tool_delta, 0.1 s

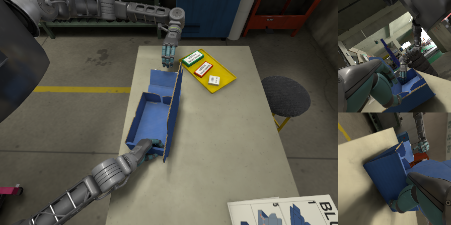R -64 641 175, 58 81 -1, 19 -12 97, 5, tips 19 42 123, 21 62 125, 4 63 125, -13 65 121. L -22 518 555, -11 79 -61, 15 62 77, 30, tips 15 -24 124, 21 -69 125, 4 -70 125, -12 -69 122. Base. Camera 667, -2 87 50, 100 2 0

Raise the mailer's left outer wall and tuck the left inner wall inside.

R502499504501499500495t498512495i500493498m500496499r500498500 L499535509506500500499t500500500i500500500r500500500 B500500500
